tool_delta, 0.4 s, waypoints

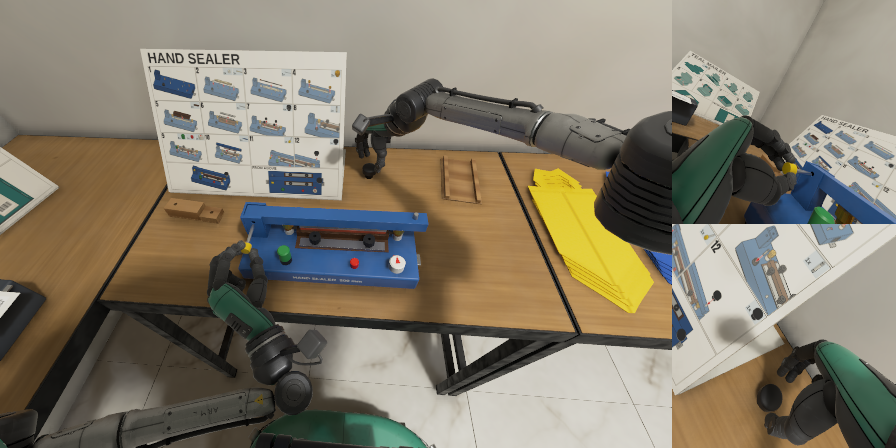R 78 443 541, 0 100 0, -43 0 90, 47, tips 15 16 124, 23 77 125, 7 77 125, -10 40 66, -22 39 59. L -155 404 256, -4 11 99, 87 50 -2, 7, tips 14 -37 124, 23 -59 125, 7 -59 125, -10 -43 56, -22 -41 51. Base. Head 4 43. Camera 496, -1 79 62, 100 1 0

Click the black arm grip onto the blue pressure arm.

R500500500500500500501t500499500r500500500l500500500 L500498502499500500493t502487496i499507498m500507497r500500500l501501501
